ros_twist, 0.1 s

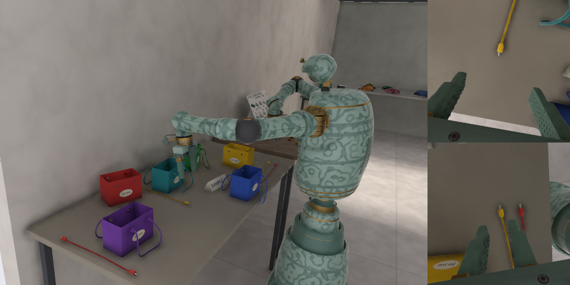R 356 -190 151, 1 -15 -99, -100 -10 1, 26. L 487 488 150, -16 0 -99, 0 -100 -1, 80. Base. Camera -164 1529 688, 44 -84 -31, -88 -48 6

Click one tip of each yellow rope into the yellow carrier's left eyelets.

right_twist: {linear: {x: -0.009, y: 0.006, z: -0.157}, angular: {x: 0.00, y: 0.00, z: 0.00}}
right_gripper: {position: 0.026}
left_twist: {linear: {x: 0.006, y: -0.001, z: -0.159}, angular: {x: 0.00, y: 0.00, z: 0.00}}
left_gripper: {position: 0.040}
cmd_vel: {linear: {x: 0.000, y: 0.000}, angular: {z: 0.00}}
